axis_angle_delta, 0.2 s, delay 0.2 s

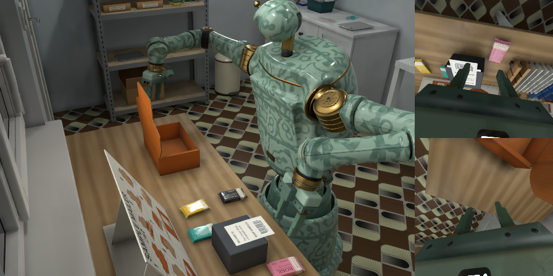R 482 -421 138, 16 1 -99, 78 62 13, 50. L 376 420 121, 31 -2 -95, 8 100 0, 60. Base. Camera 855 1041 827, -33 -79 -51, -92 39 -1

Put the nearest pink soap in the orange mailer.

right position: 0.0 0.0 0.0
left position: -1.2 3.3 -4.8; rotation: 0.00 0.02 -1.00 1.5
base: 0.0 0.0 0.0
